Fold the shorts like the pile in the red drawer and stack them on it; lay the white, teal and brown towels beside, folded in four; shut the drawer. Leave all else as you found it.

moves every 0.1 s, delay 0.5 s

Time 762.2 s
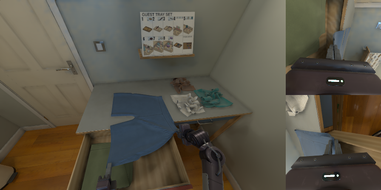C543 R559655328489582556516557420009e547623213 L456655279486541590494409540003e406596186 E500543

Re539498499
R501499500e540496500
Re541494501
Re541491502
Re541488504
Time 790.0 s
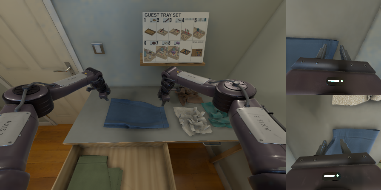C543 R538640378498599514514514402045e575552304 L426640393497594533490467594044e412553301 E500543

B490439567
B491443562
B492449556
R500500499 B493457548
B494466538
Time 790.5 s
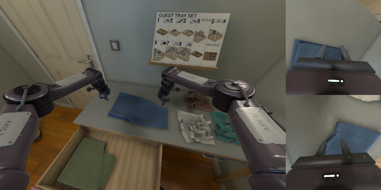C543 R538640379498599514514514402045e572552304 L425640393496594533490467594044e411553303 E500543

B496477526
B498489514
hold
L498500499
hold
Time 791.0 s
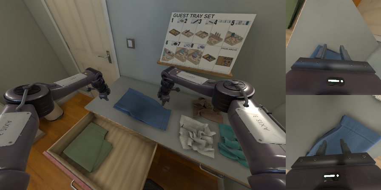C543 R537641379498599514514514402045e571552305 L425640393496594533490467594044e410553302 E500543

hold
hold
hold
hold
hold
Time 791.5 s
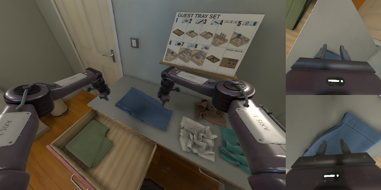C543 R538641379498599514514514402045e574552305 L425640393496594533490467594044e412553299 E500543

hold
R504501496499494500500 L517499489499495498500
R508502494498489500500 L534500479498489496503
R509503494498488501500 L540500476498487496500
R509503494498487501503 L539500476498487496504
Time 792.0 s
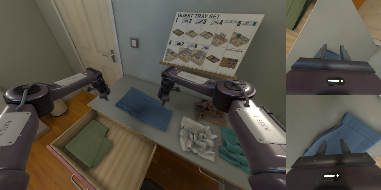C543 R537641379498599514514514402045e573552305 L425640393496594533490467594044e412553299 E500543

R509503494497487500500 L539501477497487495500
R508503494497487500500 L538501477497487495500
R507503494498487500500 L538501477498488495500
R509503494498487500500 L539500477498488496500e513503505
R508502494498487500500 L539501477497487496500e518503507
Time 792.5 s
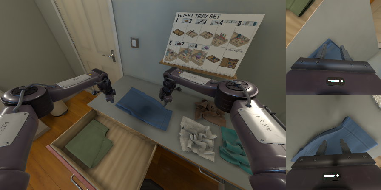C543 R540642377496599511529512405045e575552305 L439640386496595530474470592048e411554299 E500543

R508503494498488500503 L539500478497487495503
R508503494497488500500 L539501477497487495500
R508503493497487500500 L538501477498488496504
R508503493498487500500 L538501478498488495500
R509503493498487500500 L538500477497487495504e521497506
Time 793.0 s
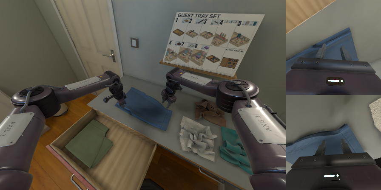C543 R545644375494600504552507415048e576552305 L461641374498597526450477583048e414556301 E500543

R508503494497487500500 L538500477497487496500e523495506
R508503494497488500503 L538500478498487495500e523501505
R508503493498488500500 L538501478498487495500e524504504
R508503493498487500504 L538501478498488495503e526502504
R508503493497487500500 L538501477497488495500e526502503
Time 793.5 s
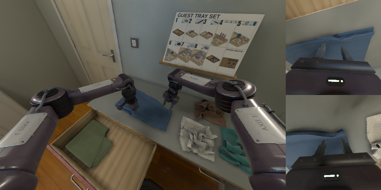C543 R549646372493600498572504430051e574552305 L482642362502598521429487569052e423560303 E500543

R508502493498488500500 L535500479498488496500
R504501495499493500500 L521500487499493497500
hold
hold
L498499499500500500500
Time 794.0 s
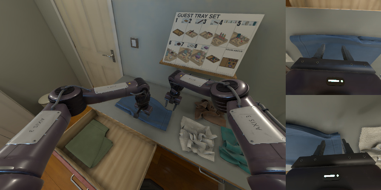C543 R554649370494599491587501450055e571553306 L504643350505598517413496550055e434559306 E500543

hold
hold
L499499499
R499498496 L498499500
L497499500
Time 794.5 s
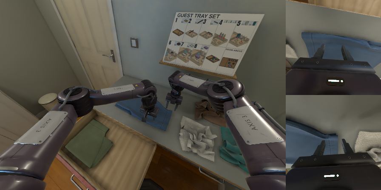C543 R555649370495599489591500458055e569553306 L512643346507598516409500542055e440560306 E500543

R499498496
hold
hold
L499499499
R499500497 L506501496
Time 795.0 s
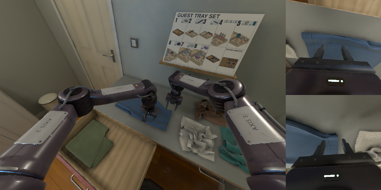C543 R555649369495599489591500458055e570553306 L512643346507598516409500542055e440560306 E500543

R498501497 L518504491
R498502497500500500503 L526506487499500500503
R499502497 L529506486
R499502497500500500504 L529505486500500500504
R498502497 L528505486500500500500
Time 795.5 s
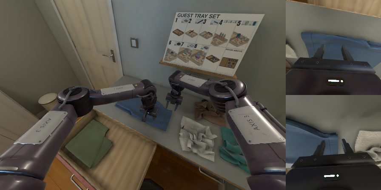C543 R555649369495599489591500458055e570552306 L512643346507598516409500542055e440560306 E500543

R498502496 L527506487499500500500
R498502497 L527506487
R498503497 L521508489
R498505496 L510511495
R498507496 L502513499
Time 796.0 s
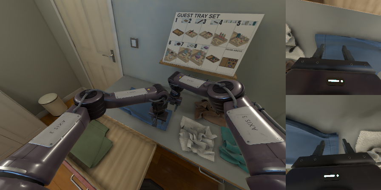C543 R554651369495599489591500458059e569554306 L527646340507599515409500542059e452563306 E500543

R498507496 L500513499
R499504496 L500510499
R499501496 L500504499
hold
hold
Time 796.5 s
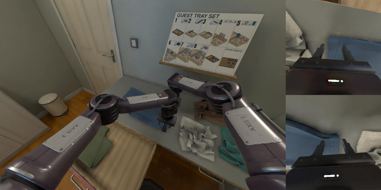C543 R554653368495599489591500458059e569555306 L538652335507599514409500542059e465566303 E500543

hold
hold
hold
R499499498
hold
hold
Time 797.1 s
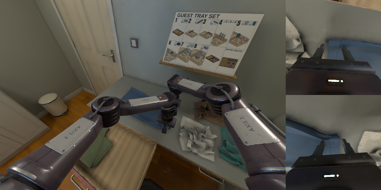C543 R553655368495599489591500458059e569556306 L538656335507599514409500542059e466568302 E500543

R498502496500500501500 L499503499501500501500
R497506495501500502500 L499506499501500502500
R497508494501500502500 L499507499501500503500
R498507495501501502500 L498507500501499503500
R498504496
R499500498501500500500 L498500499501500500500
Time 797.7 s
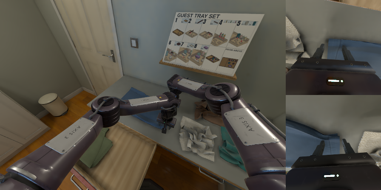C543 R553655368495599489591500458059e569556306 L538656335507599514409500542059e466568302 E500543

hold
hold
R499499497
R499501497 L500501499
R499502498 L500502499
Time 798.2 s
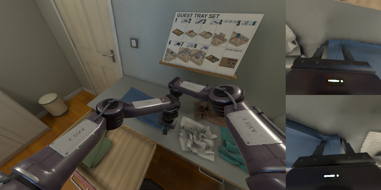C543 R552659367491599490590504457059e572558305 L538659336502599516409496541059e470569300 E500543

R499502498 L499503499
R499502497 L498503500
L499502500
L499502500
R499501498
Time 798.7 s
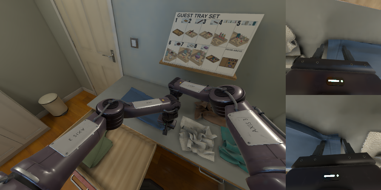C543 R552660367491599491591504458059e572558305 L538660336502599516409495541059e470570300 E500543

R499502498 L499502500
hold
R500502497
hold
R499502497500500500487 L499503500500500499486
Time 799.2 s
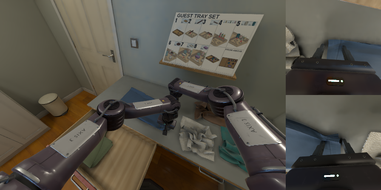C543 R552660367491599491590504458059e572559306 L538660336502599516409495541059e471570300 E500543

hold
L499502500
hold
R501502497499500499494
hold
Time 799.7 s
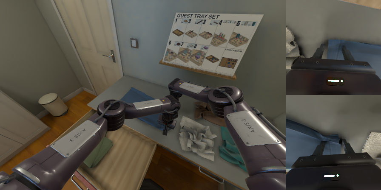C543 R552661367491599491590504458059e572559306 L538661336502599516409495541059e471570300 E500543

R502502496499500499490 L501502498499500499490
R502503496499500499490 L501502498499500499490
R502503497499500499492 L502503497500500499490
R502503496 L502502497500500499490
L502502498499501499490
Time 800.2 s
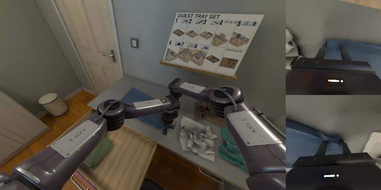C543 R552661367490599492590505458045e573559306 L538660337502599517409495541046e472570300 E500543

R502504496499500499496 L502503498
R500499499500500500500 L500499499500500500500
hold
hold
hold
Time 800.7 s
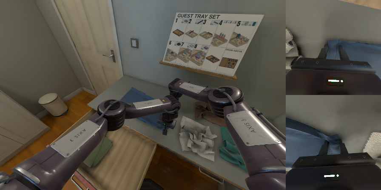C543 R552661367490599491591505458029e572559306 L538660337501599517409494541037e472570300 E500543

hold
L499501499500500499503
hold
R499500498500500500490 L499500499500500500490
R499500498500500500490 L499500499500500500490
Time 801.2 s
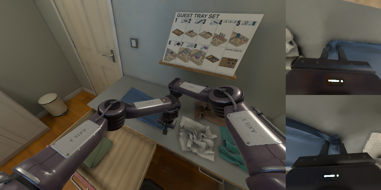C543 R551660367490599491591506458030e572559306 L538660337501599516409494541027e472570299 E500543

R500500498500500500490 L498501499500500500490
R500500498500500499490 L498500499500500500490
L498500499500500500490
L499501498500500499490
L500501498500500499490
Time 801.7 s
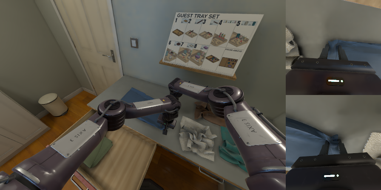C543 R551660367490599491591506458029e572559306 L538660337501599516409494542030e472570299 E500543

L500500499500500500490
hold
hold
R501501498500500500493 L499501498500500499494
R501501498500500500493 L499501498500500499494
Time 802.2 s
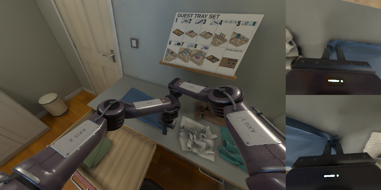C543 R551660367490599491591505458014e572559306 L538660337501599517409494542021e471570300 E500543

R501501498500500499493 L499501499499500500494
R501501498
hold
hold
hold
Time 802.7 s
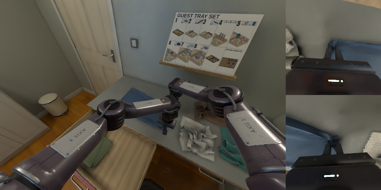C543 R551660367489599491591506458014e572559306 L538660337502599517409494542012e471570300 E500543

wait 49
R502498498 L499499497
R502494498500501499500 L499495497500500499500
R502491499 L499493498
R500489499500500498500 L499492497499500499500
R500489499 L498491498499500499500
R499489498500501499500 L498489498
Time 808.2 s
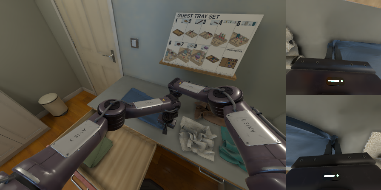C543 R551660367490599491591506458008e572559306 L538660337501599516409494542006e472570300 E500543

R498486499 L497486499500500499500
R496482500501500500500 L495483500501499499500
R494480501 L493481501501499500500
R495480501501500500500 L494480500501500500500
R494480501 L493481500501500500500e495486504
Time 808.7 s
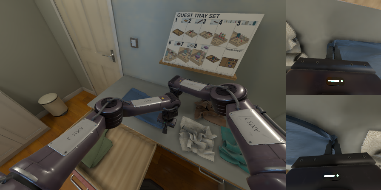C543 R551656367491599491591504458007e572556305 L537656336503599516409496542004e469568300 E500543

R495480501501500500500 L493481501501500501500e497482503
R495480501502500500500 L494481501501500501500e498484502
R495481500 L494481500501500500500e498482503
R495480501 L494481500501500500500e495479502
R494480501501500500500 L493480501501500500500e497481502
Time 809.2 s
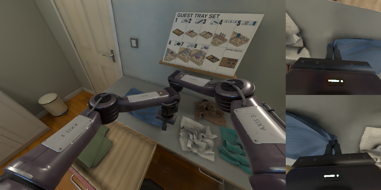C543 R549647368491599492590504457007e574551305 L535647337504598518409496541004e465564303 E500543

R494480502e495495501 L493480501501500500500e498480500
R495483500501500500500e496496500 L494483500e499481500
R497487500 L497488500501500500500e501487499
Le502498500
L498500498
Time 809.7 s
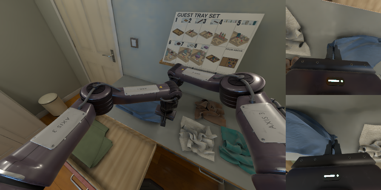C543 R547637370491599493590505457007e574545305 L532637339503598520409494541004e461554305 E500543

R500499499501501500500
hold
hold
hold
hold
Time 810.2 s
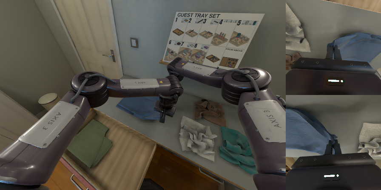C543 R545630371491599495590506458007e574542305 L531630340503597522409493541004e460546305 E500543

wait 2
R500497498 L499498498
R500493498 L499493498e504493499
R499487498e494492502 L499487498e504488499
R499481498e493485502 L499482498e503485499
R499477498e494482502 L498478498e502483499
